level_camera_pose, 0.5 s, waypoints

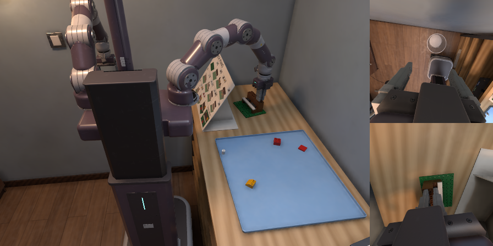R 381 783 1203, -1 100 1, -92 0 -38, 12. L -452 690 1333, 0 100 0, 100 0 2, 94. Base. Camera 886, -2 62 79, 100 4 0
R595696551499600501408500462012 L387672583500600500600500502094 B500500500

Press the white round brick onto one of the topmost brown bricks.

R588696502499600501435500424030
